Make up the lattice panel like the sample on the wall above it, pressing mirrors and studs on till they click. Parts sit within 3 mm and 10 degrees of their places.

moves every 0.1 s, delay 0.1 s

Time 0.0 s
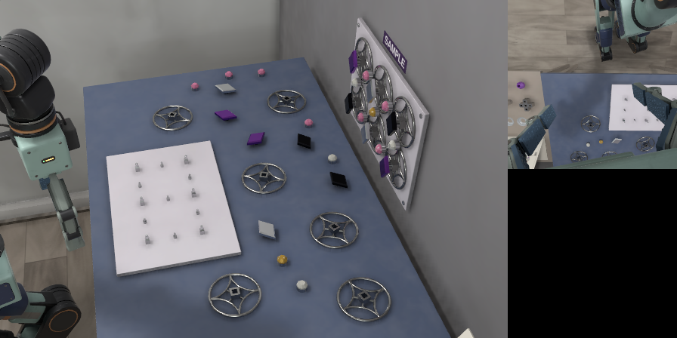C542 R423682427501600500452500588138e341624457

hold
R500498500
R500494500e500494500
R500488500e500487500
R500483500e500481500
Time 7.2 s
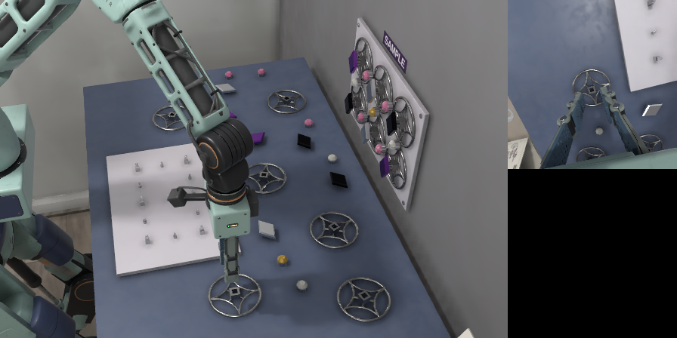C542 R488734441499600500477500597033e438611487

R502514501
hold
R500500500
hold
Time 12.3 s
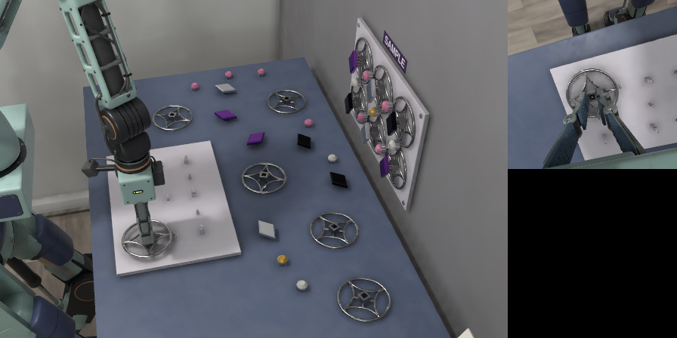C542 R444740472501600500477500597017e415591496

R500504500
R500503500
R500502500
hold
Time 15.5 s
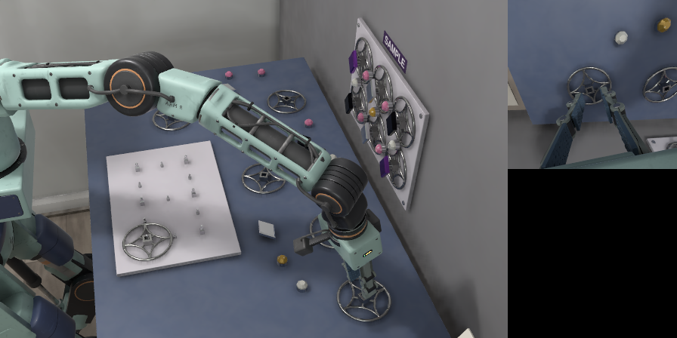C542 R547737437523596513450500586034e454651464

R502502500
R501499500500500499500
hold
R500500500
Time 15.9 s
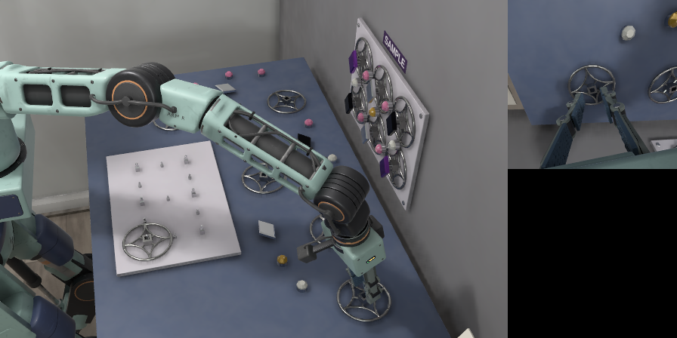C542 R548738437525596514450501586034e454651464

R499502500
R500504501
R500508501500499500500
R500512500
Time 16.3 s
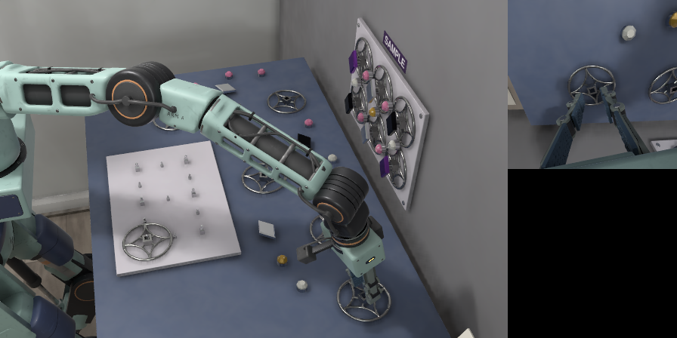C542 R548739437525596514450501586034e454652464

R499513499
R500509500
hold
hold
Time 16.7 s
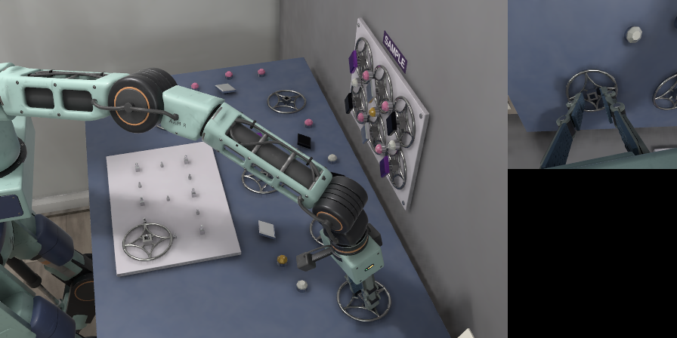C542 R548744437525596514449501586034e454654464

R500500500500500500481
hold
hold
hold
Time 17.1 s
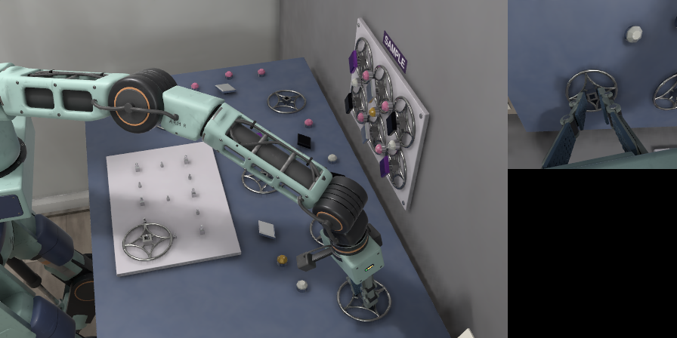C542 R548744437525596514449501586018e454654464

hold
hold
R500492500500500500495
R499481500
R493468504500502500500
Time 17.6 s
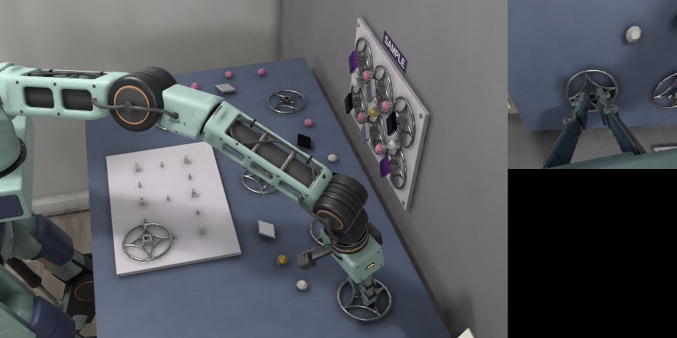C542 R548740437525596514449501586017e454651464

R484462509500504500500
R471469516500504500500e486441528
R460482521499504501500
R452493525500505502500
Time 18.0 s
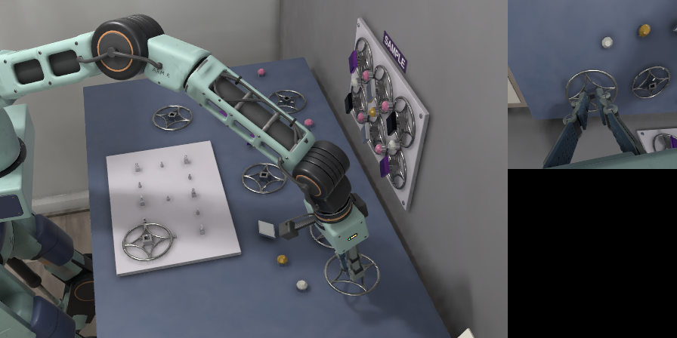C542 R537728444527596512454502589017e448627475

R447498526500505502500
R445501527500505501500
R446501528500505501500
R445501528501505502500
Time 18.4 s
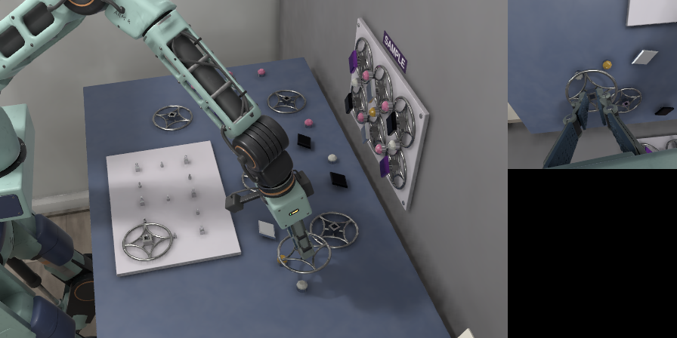C542 R514727455528595509462502592017e435607484

R446500528501505502500
R445501528500505502500
R446501527500505501500
R447501527501505501500
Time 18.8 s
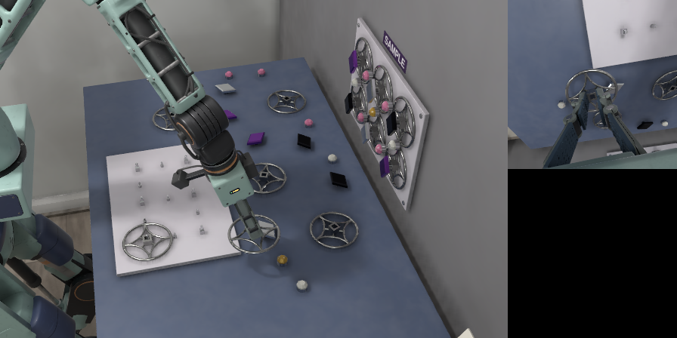C542 R491727467528596507469502595017e420594488

R447502527501505501500e469481509
R455509523500505501500e479488506
R466516518500504501500
R480517510
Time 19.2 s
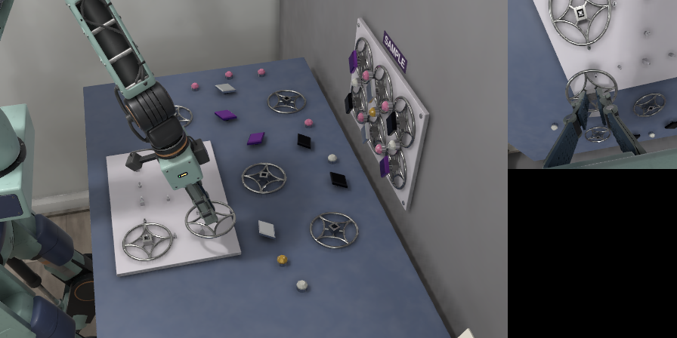C542 R472731477529596505476502597017e410588489

R492513503501501501500
R498508500
hold
hold
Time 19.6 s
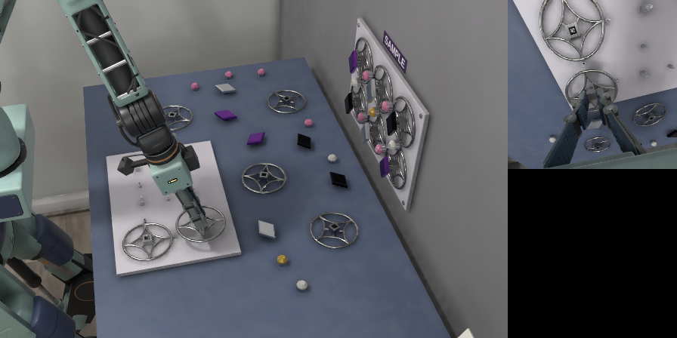C542 R469735478528596506477501597017e412590486

hold
R501501500
R501503500500499500500
R501505500
R500506500
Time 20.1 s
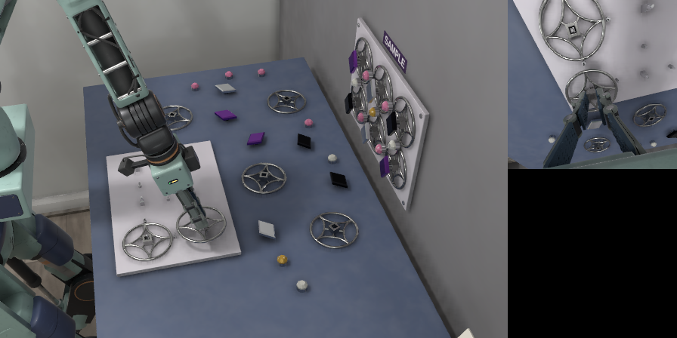C542 R470736478528596506476501597017e414590485

R500506500
R500505500
R500505500
R500506500
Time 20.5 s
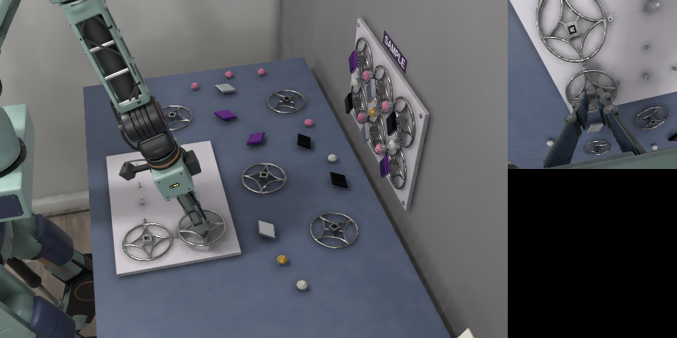C542 R470738478528596506476501597017e416592482

R500506500
R500505500
R500504500
R500503500
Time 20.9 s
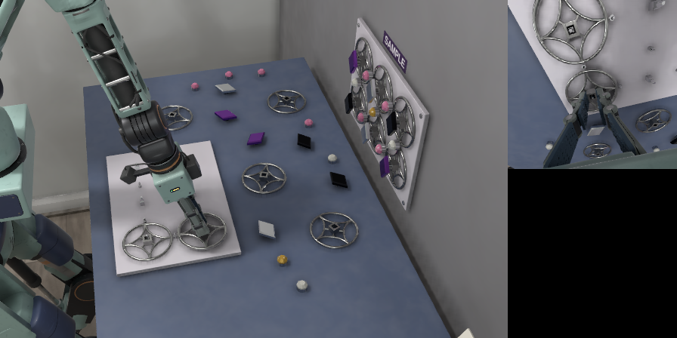C542 R470741478528596506476501597017e417593478

hold
hold
R500500500500500500510
hold
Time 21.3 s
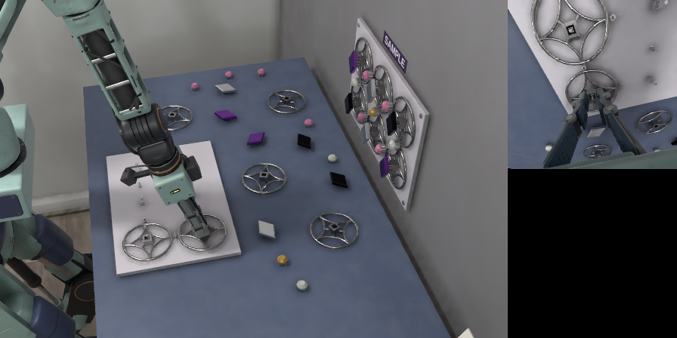C542 R470741478528596506476501597017e417593477

hold
hold
hold
R500492500
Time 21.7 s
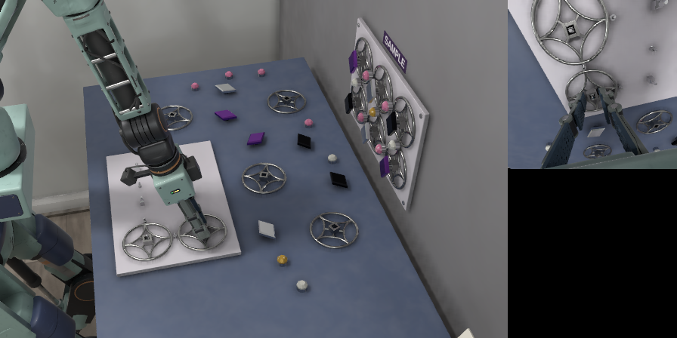C542 R470741478528596506476501597028e417593477

R500481500500500500505
R511477502499498501500
R527481502498496503500
R542489502498494505500
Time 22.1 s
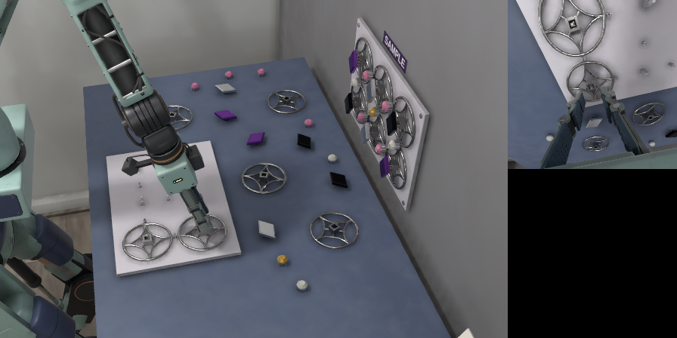C542 R475733478526596506473501596033e415591492

R550496502497493506500
R555499502497493506500
R556500504497492505500e534531520
R555500504498492504500e533534515
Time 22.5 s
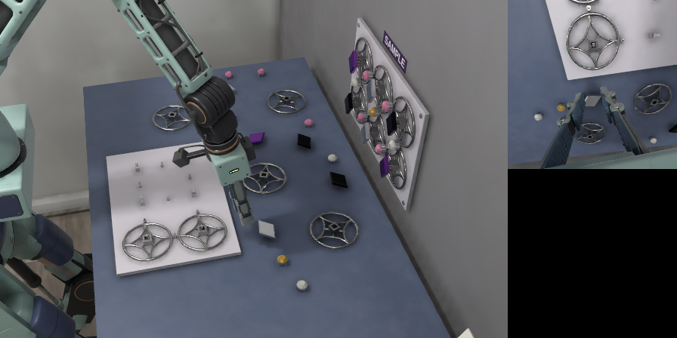C542 R498731480516599505463502593033e428602502

R555500504498493504500
R556500504498493504500
R556500503498492504500
R553503502498492504500
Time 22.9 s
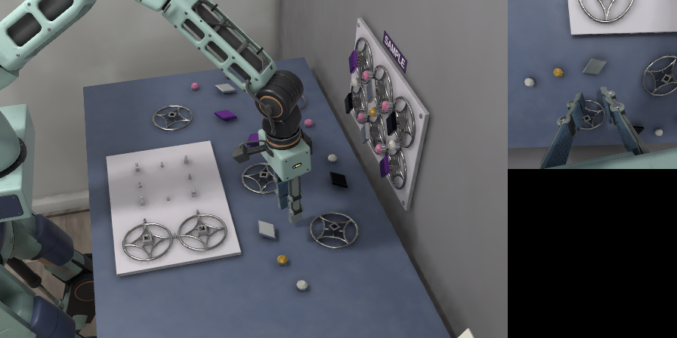C542 R521731481507600503452501588033e443620504

R548509503498493504500
R541513503499494503500
R527516502499496501500
R513515501500497500500
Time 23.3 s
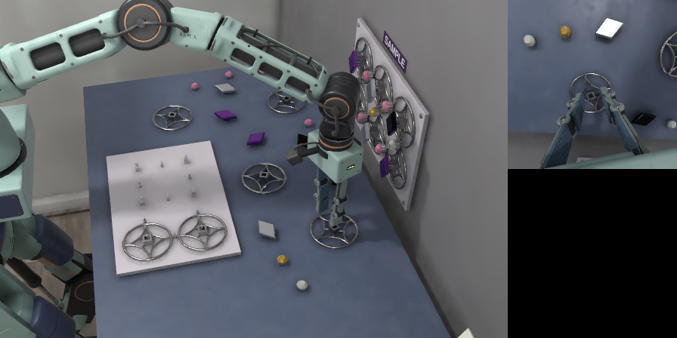C542 R538737482500600500445500583033e454643498

R505508501500498499500
hold
hold
hold
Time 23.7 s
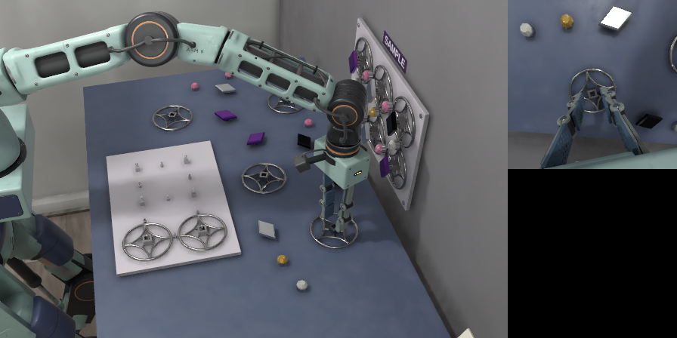C542 R539739482501600500443500582033e455646497

hold
hold
R501499501
hold
R501500500
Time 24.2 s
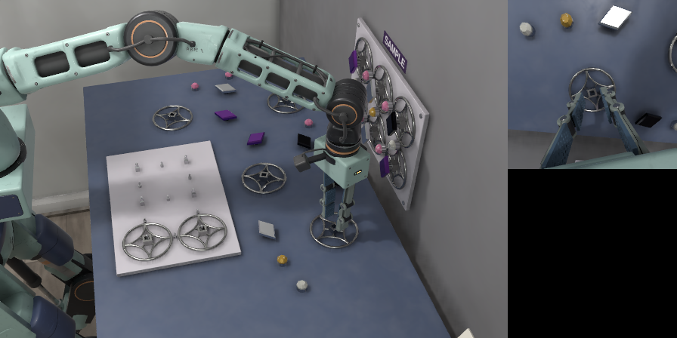C542 R539739482501600500443500582033e455645497

hold
hold
R500503500
R500506499
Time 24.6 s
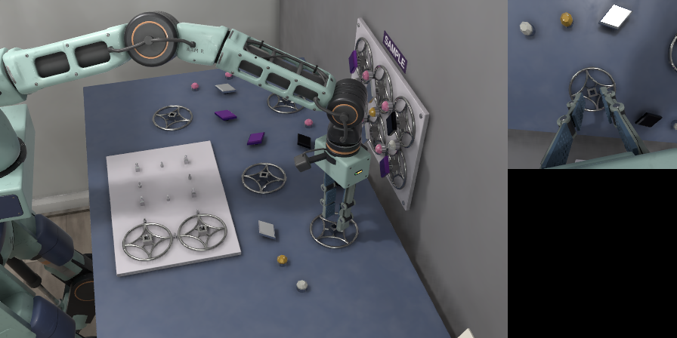C542 R539739482501600500443500582033e455646497

R500511499
R500513500
R500510500
R500505500
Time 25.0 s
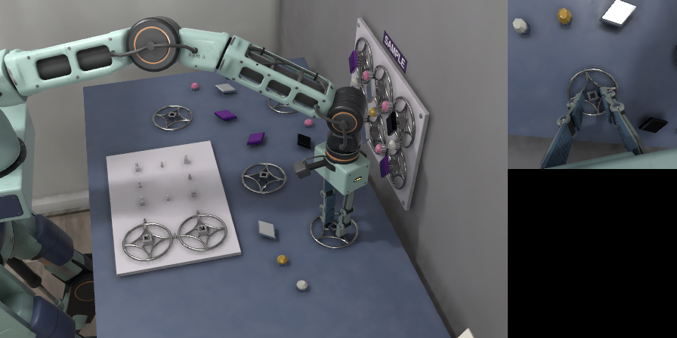C542 R539744482501600500443500582033e456648497

hold
hold
hold
R500500500500500500482
hold
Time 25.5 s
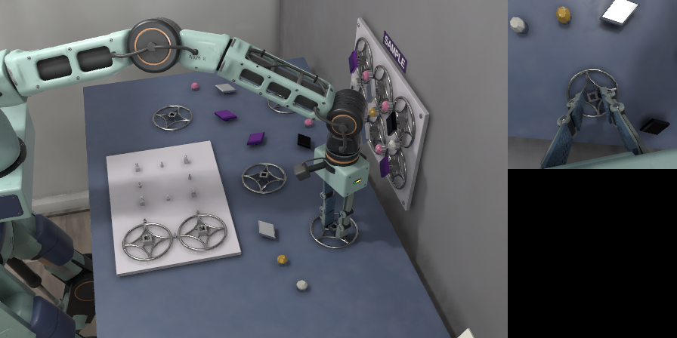C542 R539744482501600500443500582033e456649497

hold
hold
hold
hold
R500500500500500500495
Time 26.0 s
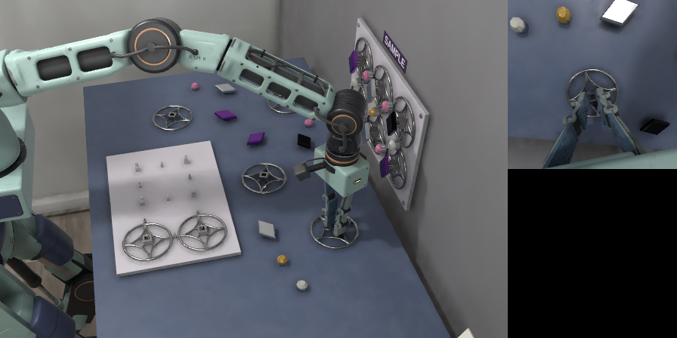C542 R539744482501600500443500582018e456649497

hold
hold
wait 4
R499500500
hold
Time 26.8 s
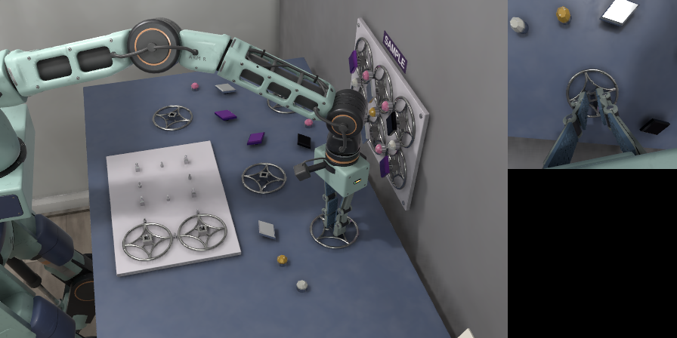C542 R539744482501600500443500582018e456648497

hold
hold
R500492500
R499481501
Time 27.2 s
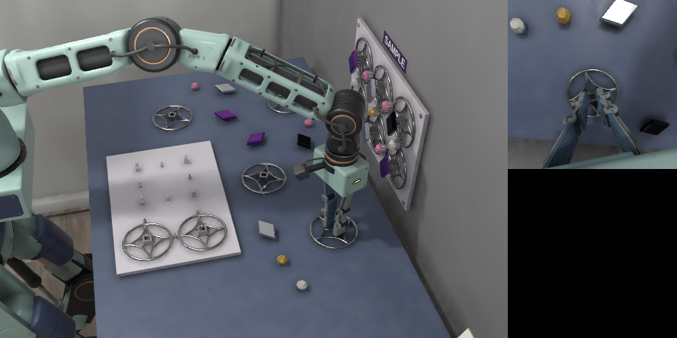C542 R539743482501600500443500582018e456648497

R492467503500502500500
R481462506500505500500e485460517
R464469512500507500500
R449482517500507501500
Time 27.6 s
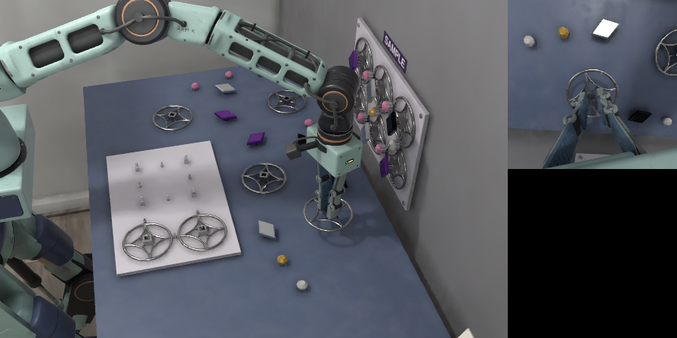C542 R531730485502600501449500586018e449630504

R442493518499507501500
R441498518499508502500
R441500519500508502500
R441500519500507501500e465468517
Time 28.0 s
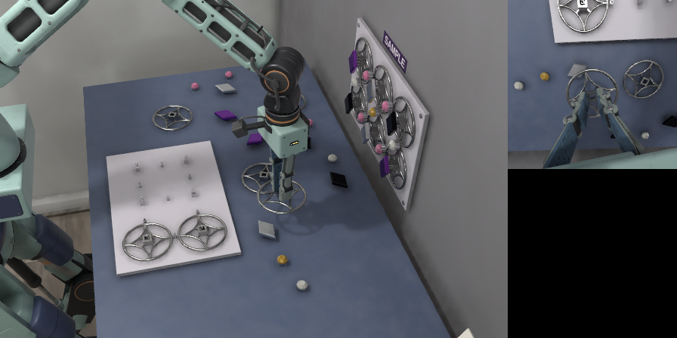C542 R506728493502600500459500591018e433611513

R439500519500507501500e464471516
R441500518500507502500
R442501518500507502500
R444503517500507501500
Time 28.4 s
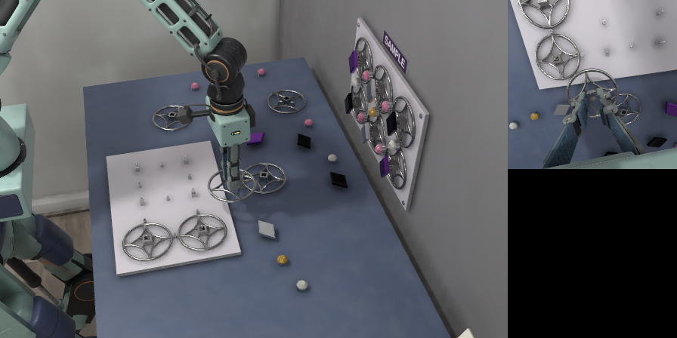C542 R480728501501600501469500595018e417598518

R453510514500507501500
R466517511500505501500
R483516506500503501500
R495511502
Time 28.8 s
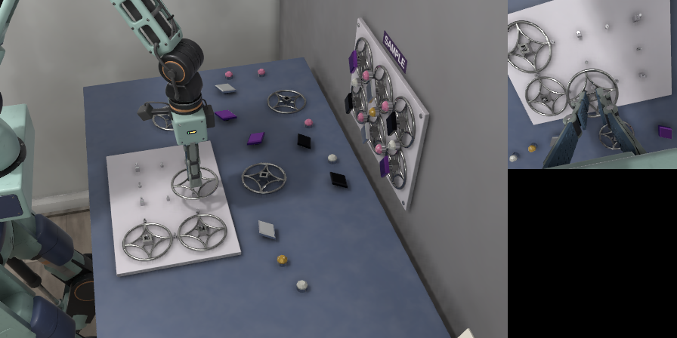C542 R465734506501600500476500597018e411595519

hold
hold
hold
R500500499
hold
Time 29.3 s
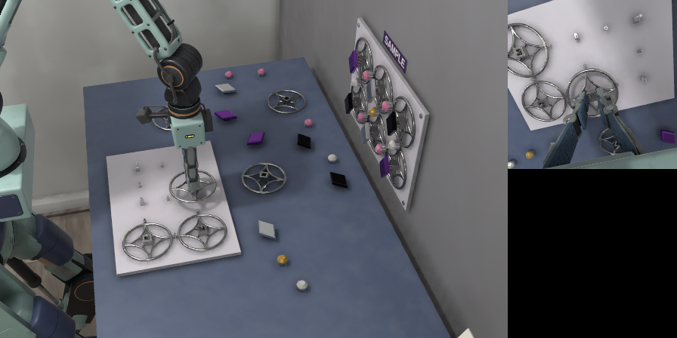C542 R465735506501600501476500597018e412596519

R500502500
R501504500
R501506500
R500506500
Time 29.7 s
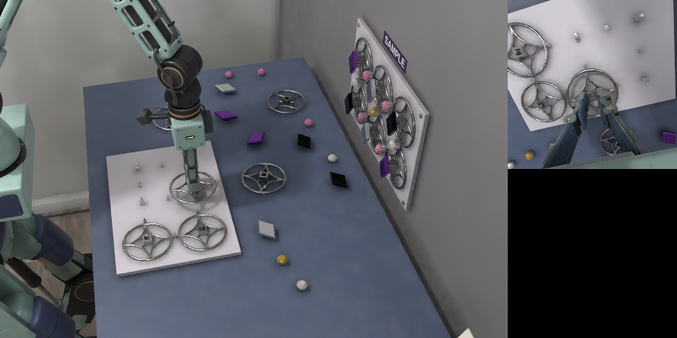C542 R465736506501600501476500597018e414597519

R499506500
R500505500
R500505500
R500505500
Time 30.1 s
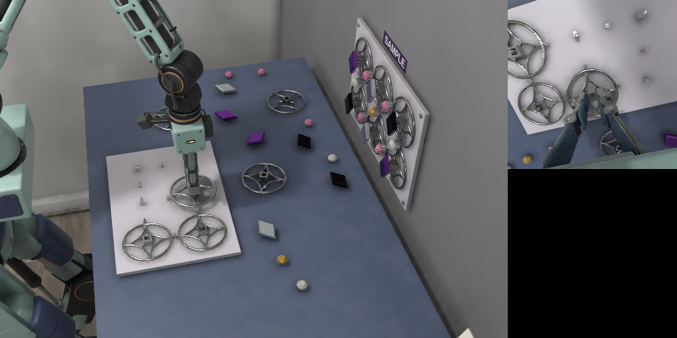C542 R465739506501600501476500597018e415598520

R500506500
R500505500
R500504500
R500503500
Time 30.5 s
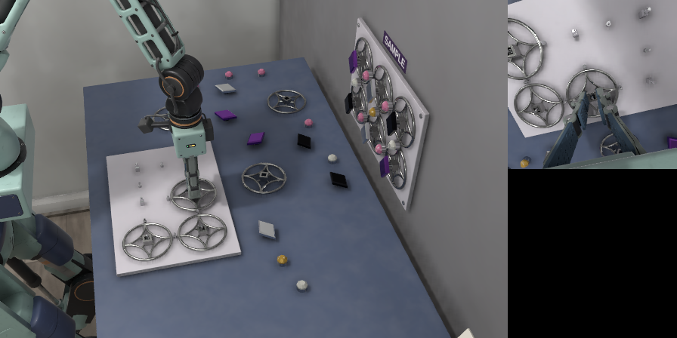C542 R465741506501600501476500597018e417599520

hold
hold
R500500500500501500510
hold
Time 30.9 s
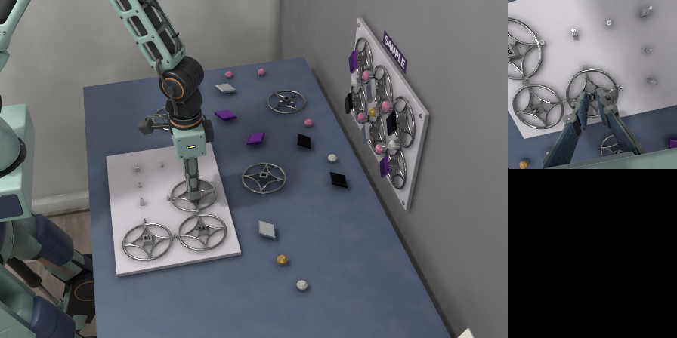C542 R465742506501600501477500597018e417599520

R500501500500500500500
hold
R500494500
R500482500e486492503
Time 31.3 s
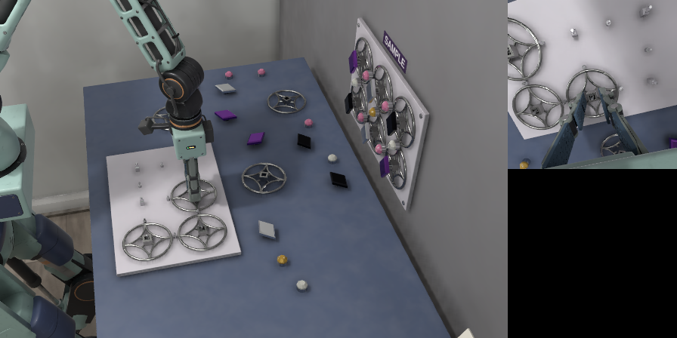C542 R465741506501600501477500597028e417599520

R508476503500502501505e486494506
R521479509500506502500
R535487514499510504500
R543494518499512505500
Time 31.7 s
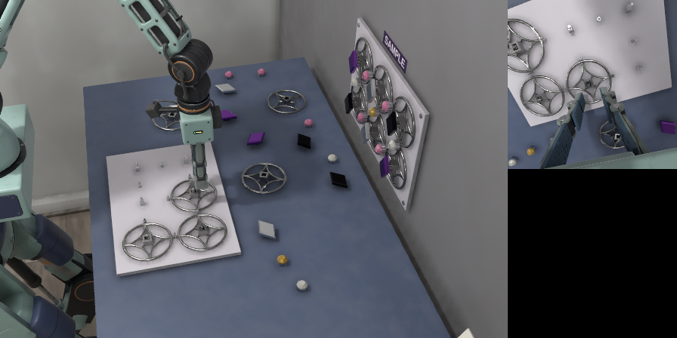C542 R473732509498600500485499599033e415600524

R546499520500512505500
R547500520500512504500
R547504519500512504500
R546509519500512504500
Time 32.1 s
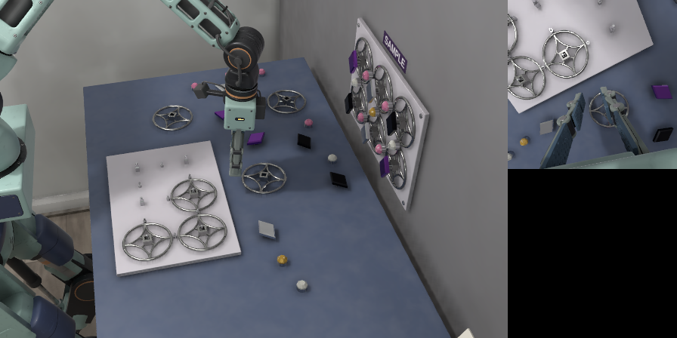C542 R493732518490600500503500600033e428614529

R536515515501511503500e527537504
R522517509501508501500
R509514504501504500500
hold
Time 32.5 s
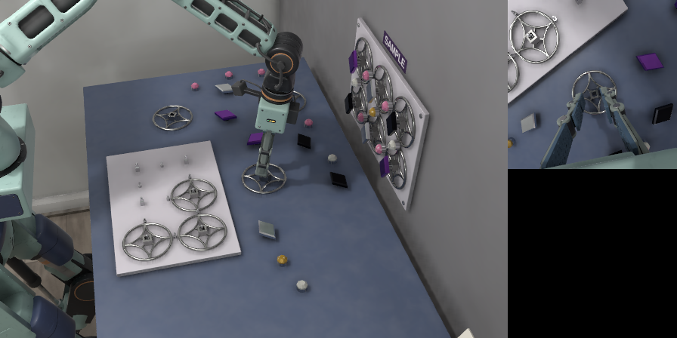C542 R503739522486599502515500599033e437627530

hold
hold
hold
R501503500
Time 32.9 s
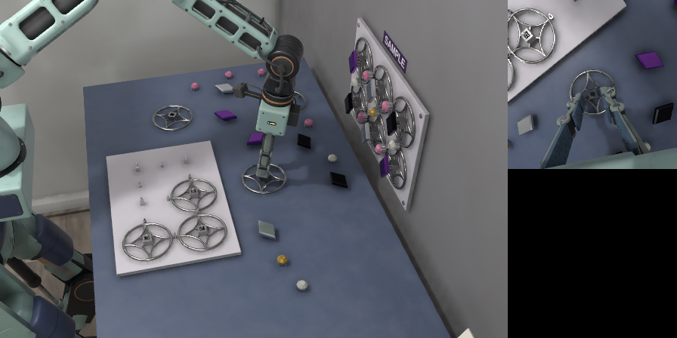C542 R503739522487599503515499599033e437627530

R501507500
R500511500
R500512500
R500510500
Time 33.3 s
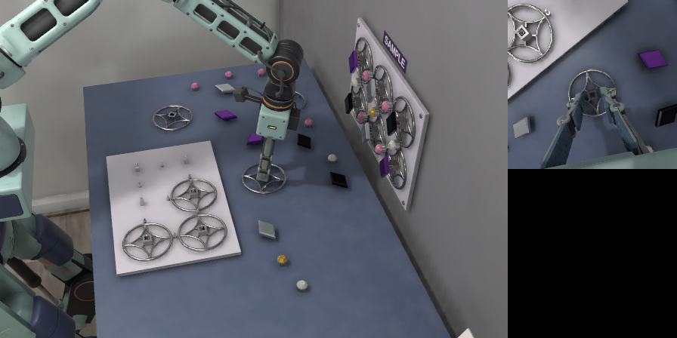C542 R503743522487599503515499599033e438629530

R500506500
hold
hold
R500500500500500500481
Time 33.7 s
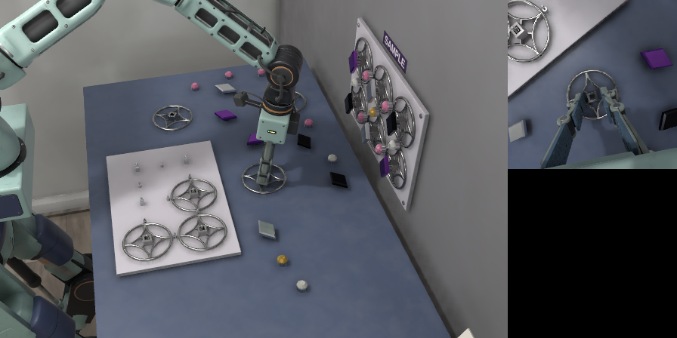C542 R503744522487599503515499599033e438630530

hold
hold
hold
hold
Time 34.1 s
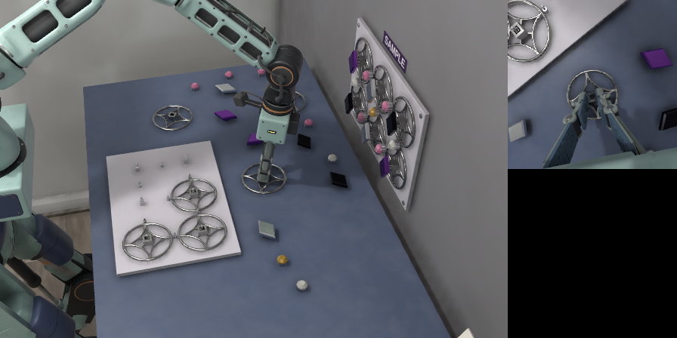C542 R503744522487599503515499599018e438630530

hold
R500491500500500500495
R499481499
R493469498500498500500
R484464495500495500500
